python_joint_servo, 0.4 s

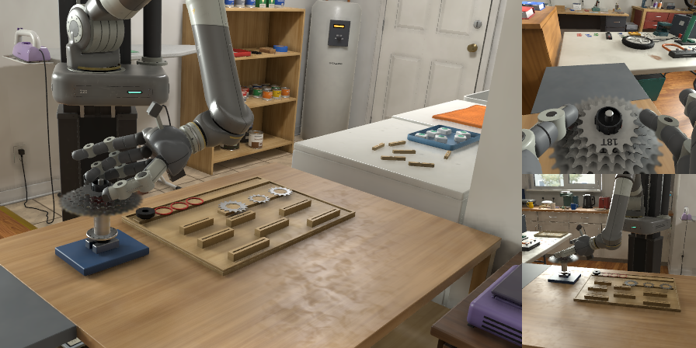R joints -34 52 -8 101 -91 85 -145, 620 7 150, 28 -89 -35, -95 -31 1, 77, tips 0 -51 176, 30 94 177, 0 49 178, -30 95 176. Torso joints 786. Base. Camera 1655 -3 529, -91 27 -32, 26 96 7
arm.servo_j([-0.595, 0.912, -0.138, 1.758, -1.595, 1.484, -2.532])
arm.gripper.move(0.077)
arm.move_thumb(0.000, -0.051, 0.176)
arm.move_index(0.030, 0.094, 0.177)
arm.move_middle(0.000, 0.049, 0.178)
arm.move_ring(-0.030, 0.095, 0.176)
torso.move(0.786)
base.move(0.000, 0.000, 0.000)

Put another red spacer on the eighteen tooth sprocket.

arm.servo_j([-0.596, 0.906, -0.139, 1.760, -1.595, 1.485, -2.537])
arm.gripper.move(0.105)
arm.move_thumb(0.000, -0.067, 0.176)
arm.move_index(0.030, 0.116, 0.163)
arm.move_middle(0.000, 0.063, 0.178)
arm.move_ring(-0.030, 0.121, 0.160)
